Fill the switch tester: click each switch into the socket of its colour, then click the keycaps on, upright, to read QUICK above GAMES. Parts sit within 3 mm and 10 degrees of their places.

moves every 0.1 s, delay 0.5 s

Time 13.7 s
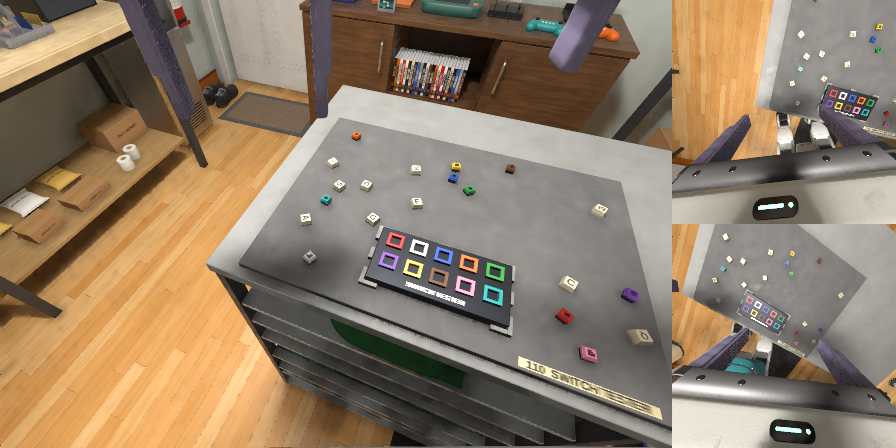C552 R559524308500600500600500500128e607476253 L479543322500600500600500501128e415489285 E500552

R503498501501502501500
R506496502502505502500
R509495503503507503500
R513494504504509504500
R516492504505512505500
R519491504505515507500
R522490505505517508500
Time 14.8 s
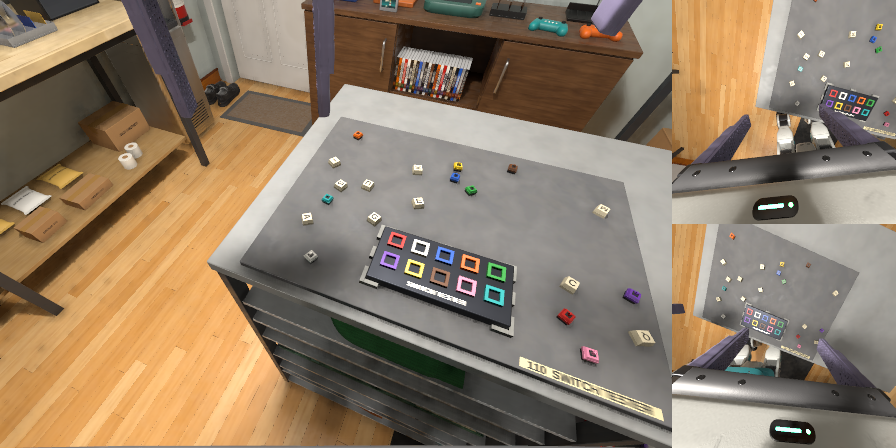C552 R566520309493599508598509482128e612479248 L479543322500600500600500500128e415489286 E500552

R531493505505523517500e521528480
R532495505505523519500e521532482
R531498506504523521500e520537484
R528501508502523523500e518540488
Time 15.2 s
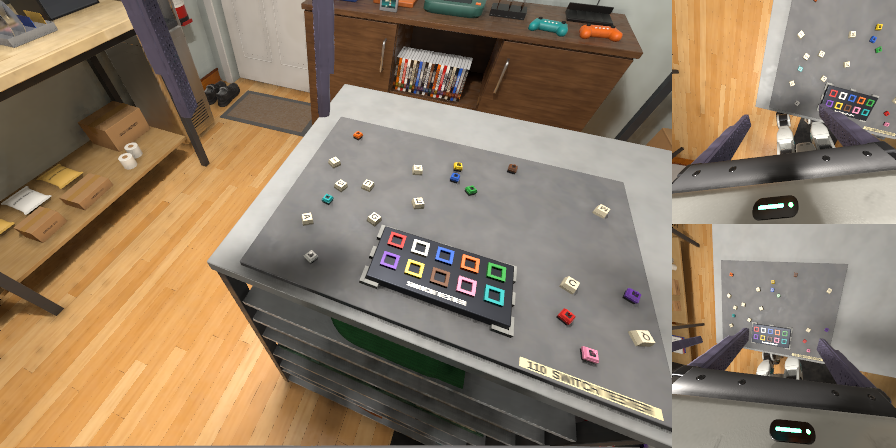C552 R577516312481596520586526457128e620485240 L479543322500600500600500500128e415489286 E500552

R525503510501522524500e515542493
R521505512500520526500e513546497
R516507514499518528500e510548502
R510509519497515529500e507549510
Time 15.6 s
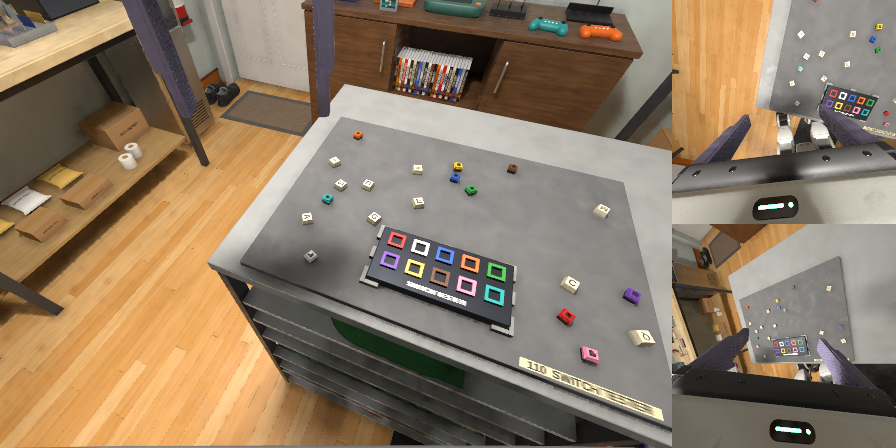C552 R591513314465586537556551434128e629497231 L479543322500600500600500500128e415489286 E500552

R505516525497510526500e503549518 Le500499500
R502532531500502515500e499544522
R497547535504494502500e495538526
R491556536506489494500e493531526
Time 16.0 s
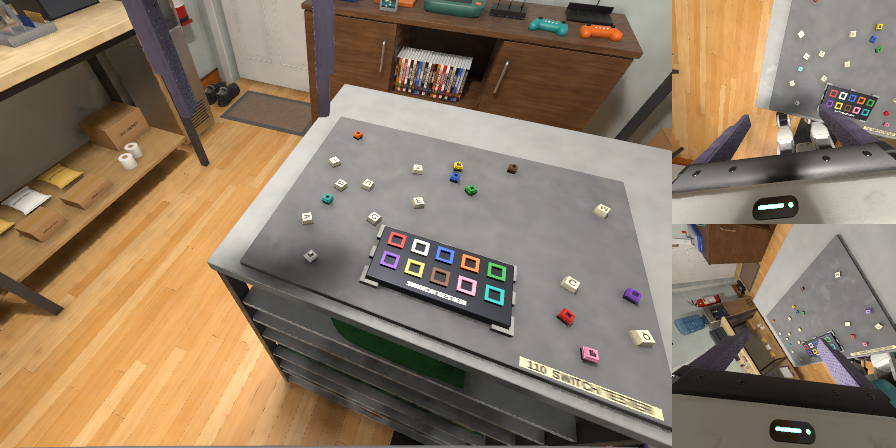C552 R601515319447566553504564424128e637521228 L479542322500600500600500500128e415489286 E500552

R482557536507486490500e491525529
R474556534507485489500e489522531
R466550530505484490500e487517531
R460543522502484493500e486512532
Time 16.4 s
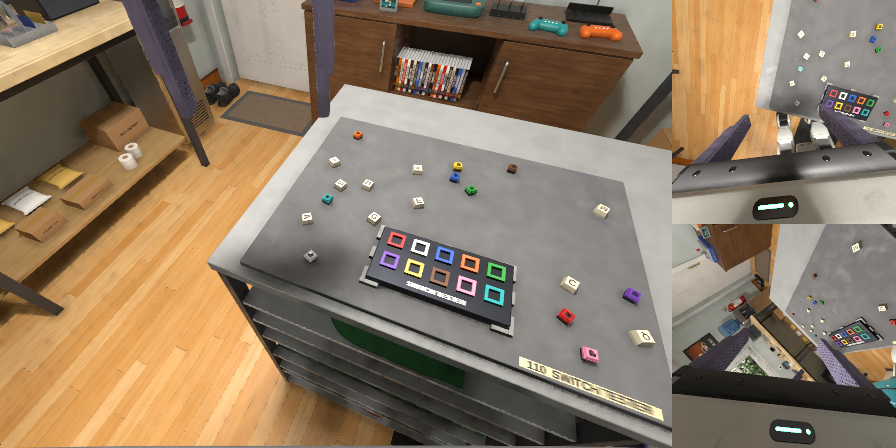C552 R603525330435552556483562423128e638537235 L479543322500600500600500500128e415489286 E500552

R457535516499485495500e485506533
R456530512497485495500e484501533
R457526509497484493500e483496533
R458523507498484492500e483492532
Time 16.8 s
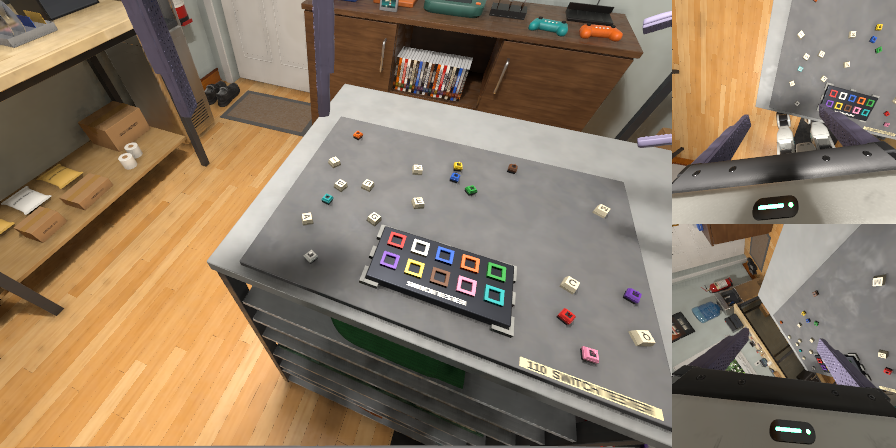C552 R593550345431556546508569429128e634549248 L479543322500600500600500500128e415488285 E500552

R461521506499485491500e483488530
R465519504499485489500e481486529
R469516503500485488500e480484528
R474514503501486487500e481480525
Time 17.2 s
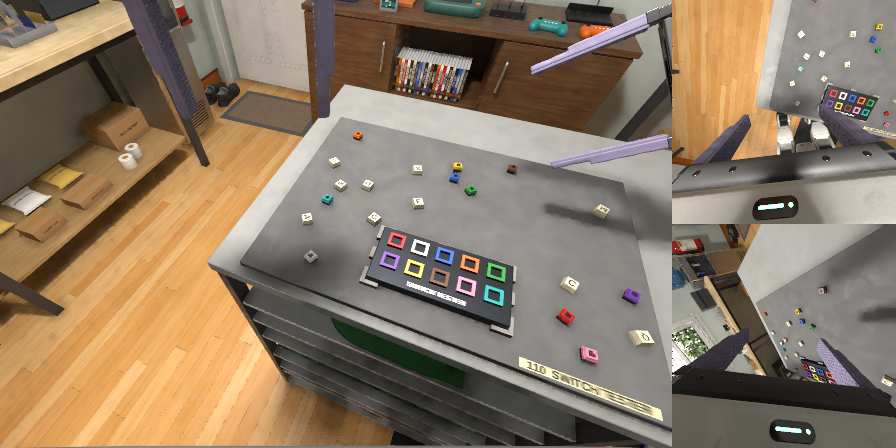C552 R574565352427563528531566432128e627552263 L479543322500600500600500500128e415489286 E500552

R480512503501487486500e481478522
R486509503501488486500e481479519
R491507503501489486500e481477518
R496505504502490485500e483477515
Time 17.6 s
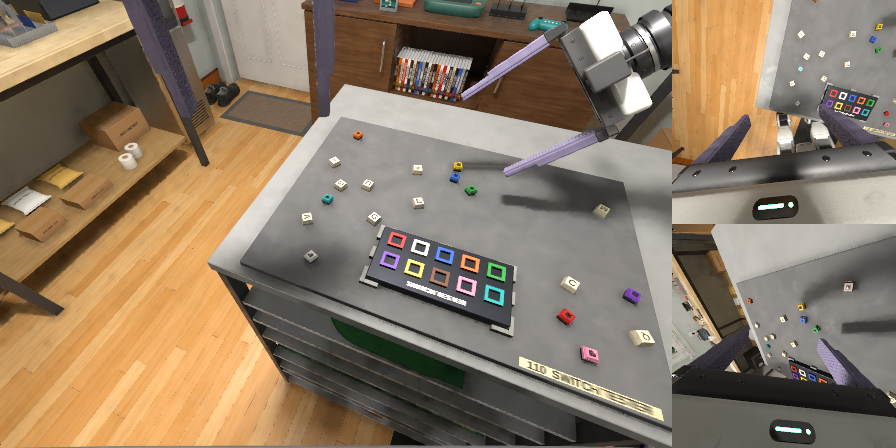C552 R558574354433574509556558441128e618548276 L479543322500600500600500500128e415489286 E500552

R500502505503491485500e483477512
R503500505502492486500e484476509
R506497505502493486500e485477507
R508495506503494487500e486479507
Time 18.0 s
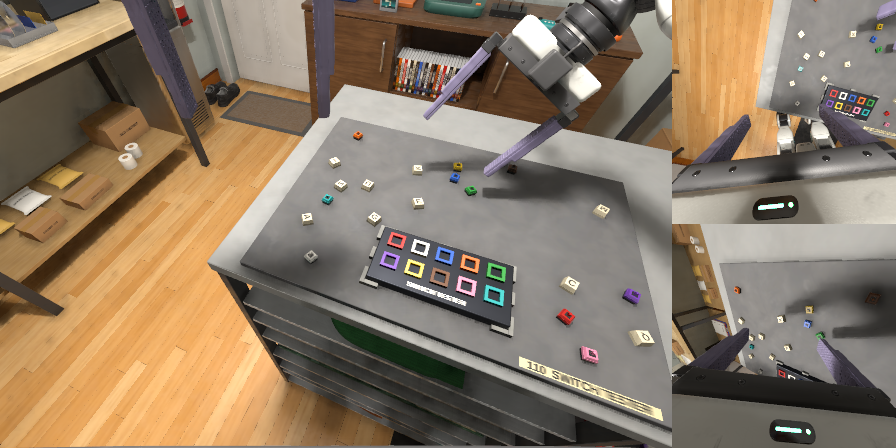C552 R550579356449586498577545455128e610539287 L479543322500600500600500500128e415489286 E500552

R509494506503495488500e488480504
R510493506502496489500e487481504
R510493506502497490500e488484504
R510492506502498491500e490486502
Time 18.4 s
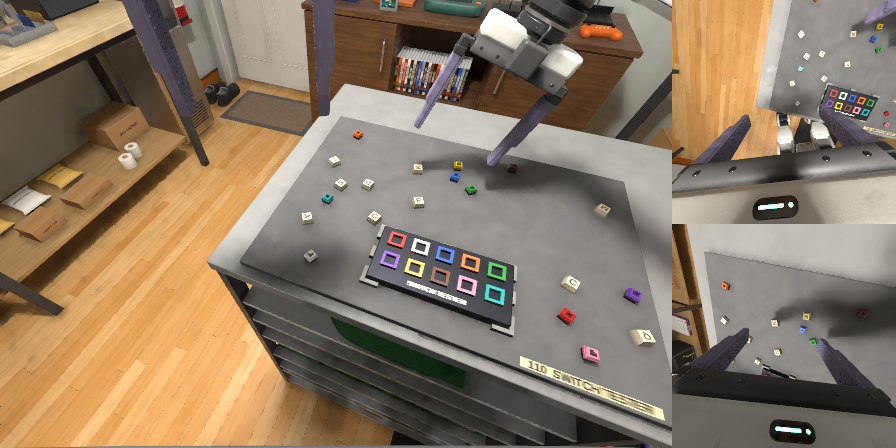C552 R550579358469595495591528468128e602528292 L479542322500600500600500500128e415488285 E500552

R509493504502498492500e492488502
R508493504502498494500e495490500
R506495503501499495500e495492500
R504496502
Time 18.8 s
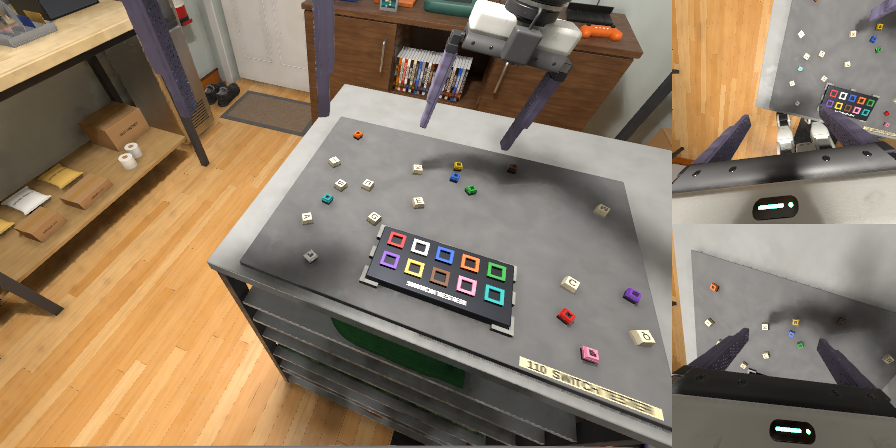C552 R554576360487599497596512475128e596519295 L479543322500600500600500500128e415489286 E500552

R502498501500500498500
hold
hold
R499518500500499500460 L501511497500494500460
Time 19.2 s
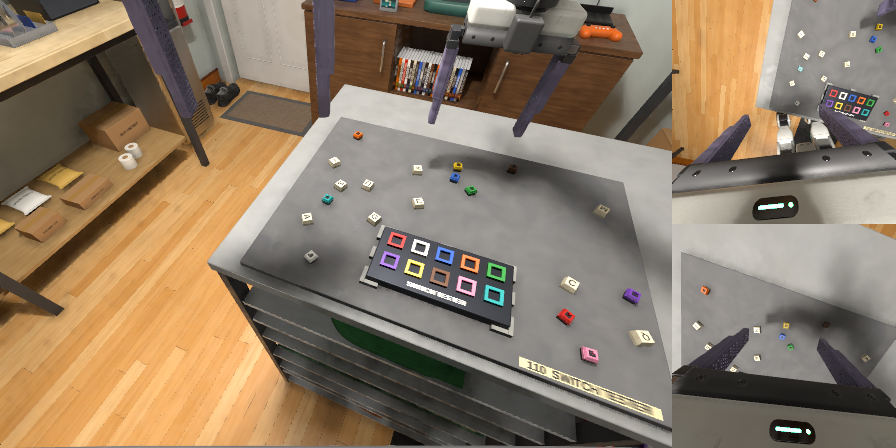C552 R558574362498600500598502479128e593514295 L479543322500600500600500500128e415489286 E500552

R499535500500499500460 L501524494500488500460
R500539499500500500460 L502537491500481500460
R500532500 L502545489500476500500
R500523500501500501460 L502550486500474500500e495507502
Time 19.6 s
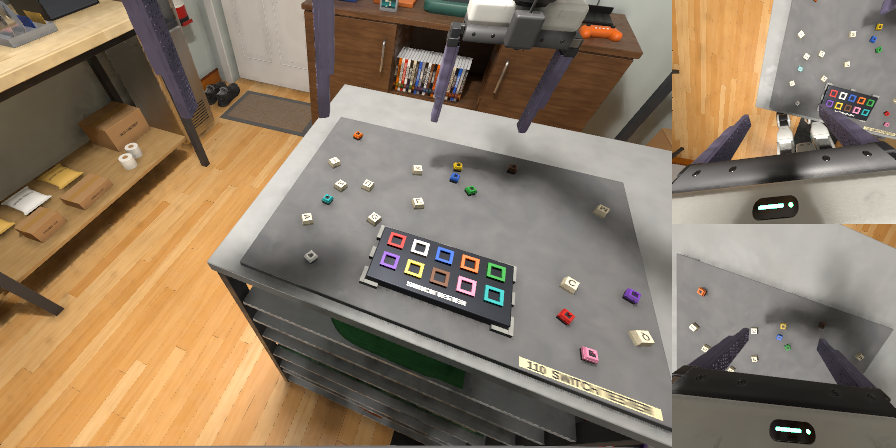C552 R559573363500600500598500478128e591513295 L479543322500600500600500500128e415489286 E500552

R500516500501500501460e502504499 L503551486500473499460e497506502
R500508500500500500460 L503547487500475499460e499507504
R500501500500500500478 L502541489500478500460
L501530492500484500476
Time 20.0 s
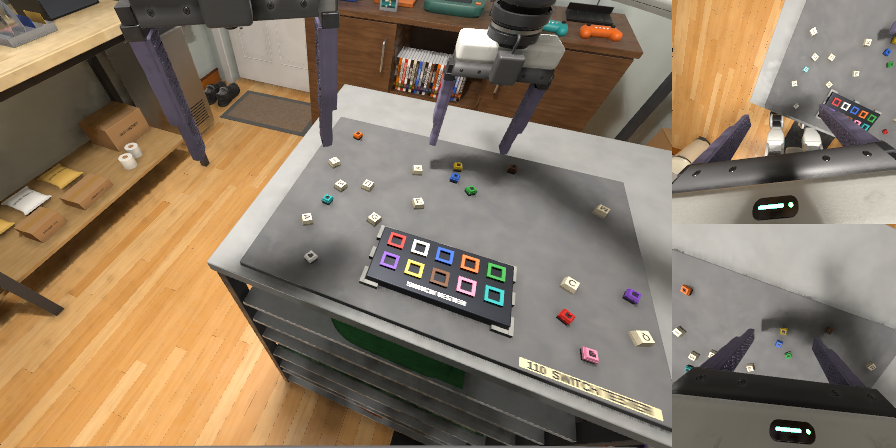C552 R558586362500600500598500479099e593519296 L480555319500600500597500522122e413491286 E500552

L501519495500490500500
R500500500 L501509497500495499500
hold
L500500500500500500500
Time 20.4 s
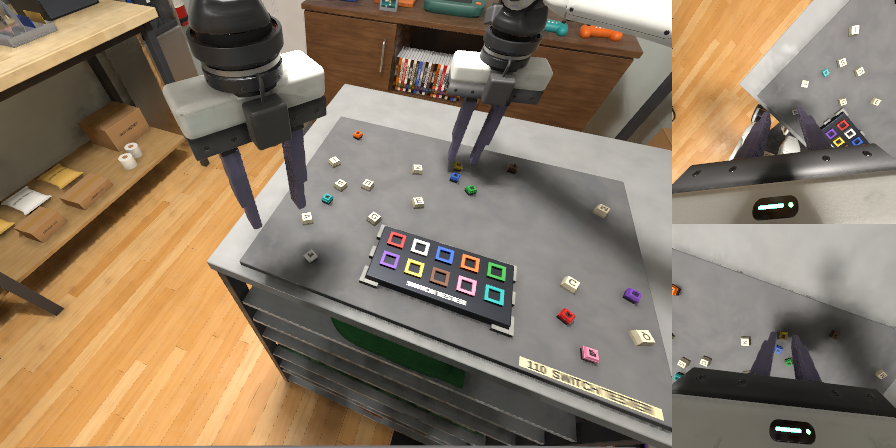C552 R558592363500600500598500479027e594521296 L481576314500600500582500557040e412494288 E500552

hold
R500501500
R499506500
R499511500
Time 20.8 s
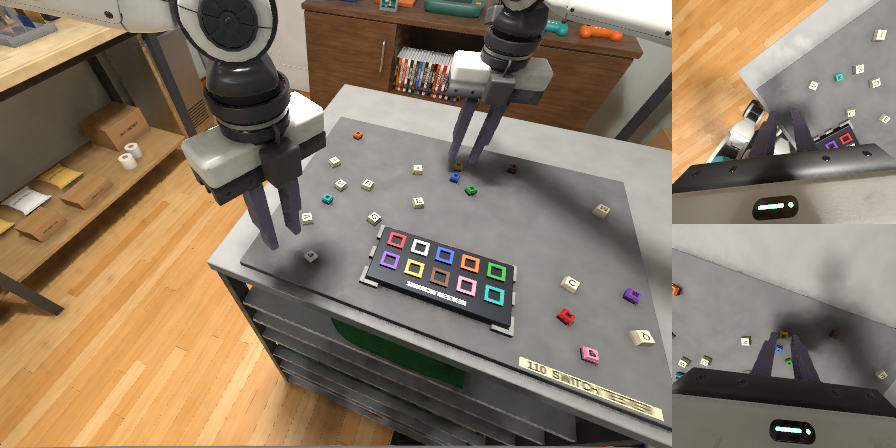C552 R558592362500600500598500479027e594521296 L482583312500600500573500568026e413496289 E500552

R500511501
R500508501500500500490
R500505500
hold
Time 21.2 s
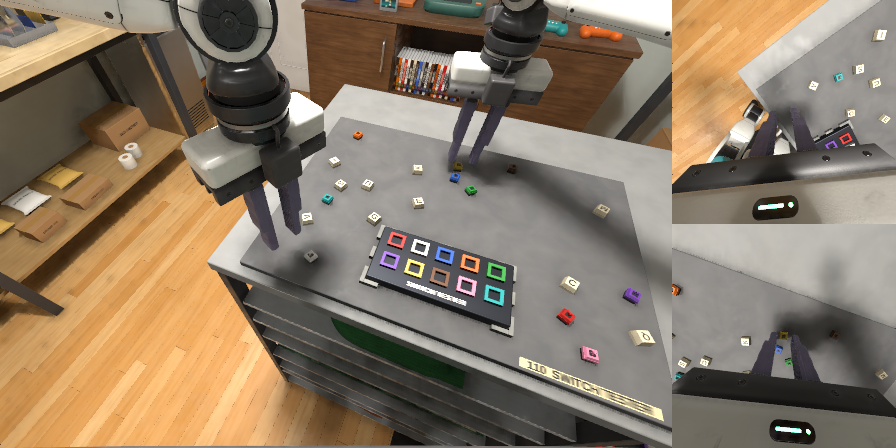C552 R558592362500600500598500479027e594521296 L482583312500600500574500568026e413496289 E500552

hold
R500500500
R500500500500500500496
hold
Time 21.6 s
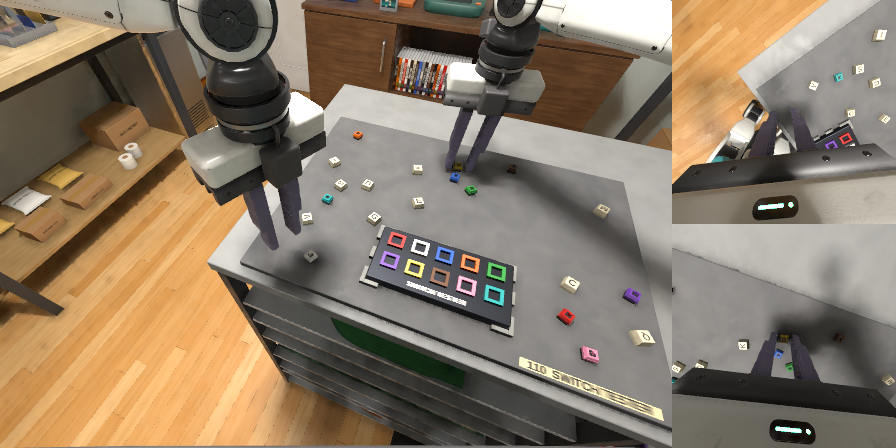C552 R558596363500600500598500479027e594523296 L482583312500600500574500568026e413496289 E500552

R500495500
R500485500
R497477495500501500500
R492476485
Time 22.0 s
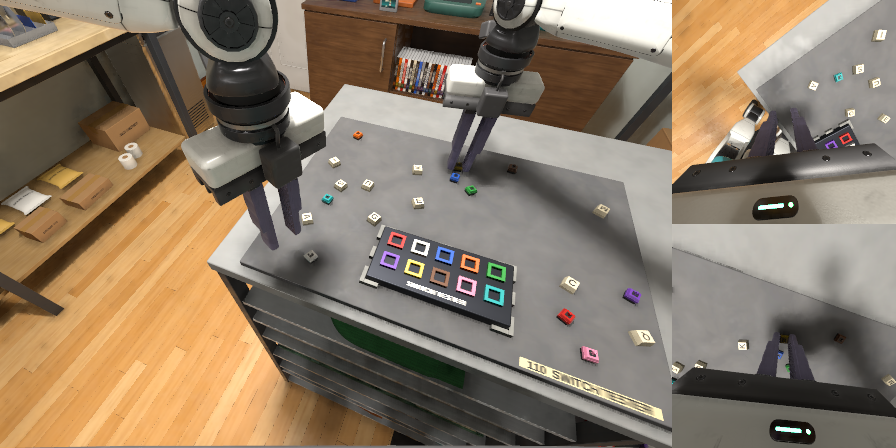C552 R558597363500600500598500479015e594523296 L482583312500600500574500568026e413496289 E500552

R486479473500502500500
R480483462500503500500e515486489
R477488456499504500500e515485487
R475495453499504500500
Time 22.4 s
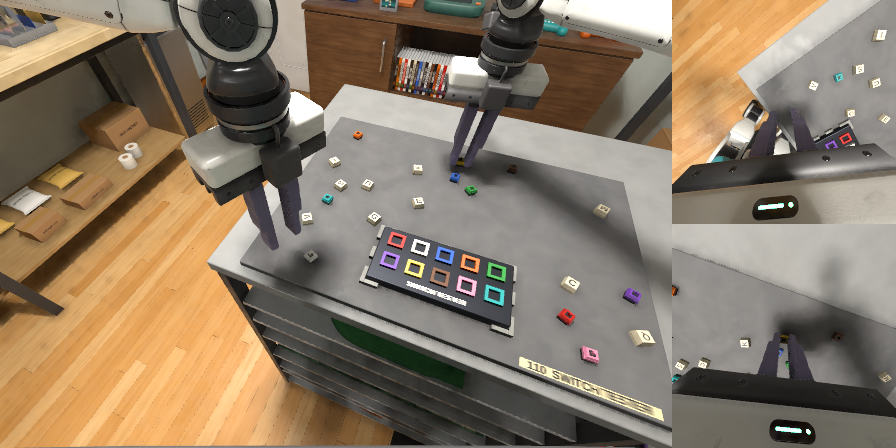C552 R558592362499600500598501479015e594522296 L482583312500600500574500568026e413496289 E500552

R474500452499504500500
R474500451499504500500
R474500451499504500500
R474500451499504501500
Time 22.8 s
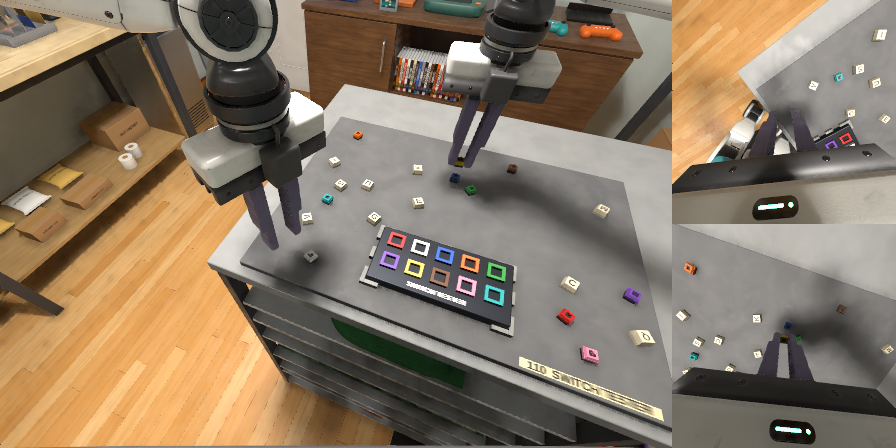C552 R551584349500600501597500475015e599517292 L482583312500600500574500568026e413496289 E500552

R475501454499504501500e496493500
R477501458499504500500e494490501
R481502465498503500500e492493503
R487502476
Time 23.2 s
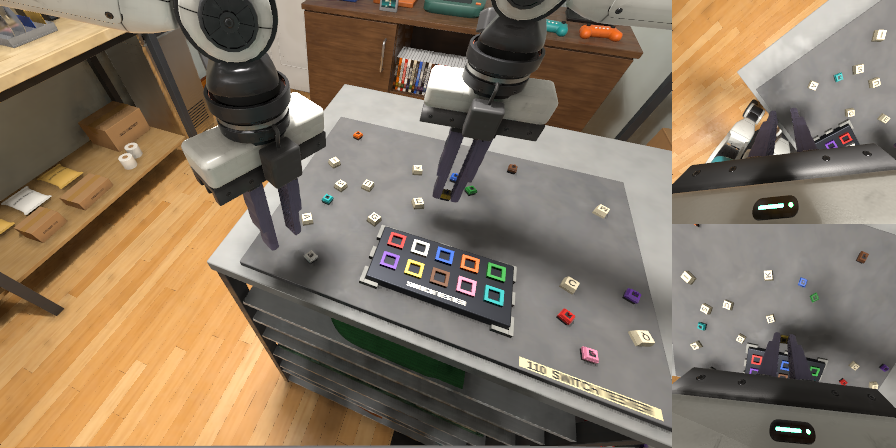C552 R540583329500600501595500469015e604513288 L482583312500600500574500568026e413496289 E500552

R493507487499501501500
R497516495
R499517498
R500509500
